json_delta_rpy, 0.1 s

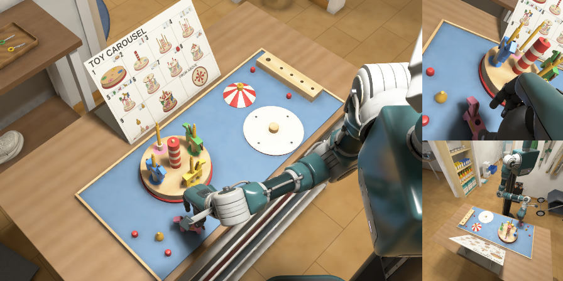R 426 -140 104, 14 9 -99, 49 -87 -1, 20, tips 15 22 124, 15 72 125, 6 43 74, -10 40 66, -21 39 60. Base. Camera 392 365 1193, -1 -56 -83, -100 2 1

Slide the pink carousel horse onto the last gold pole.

{"arm": {"rotation": {"roll": -0.1, "pitch": 0.1, "yaw": -4.1}}}
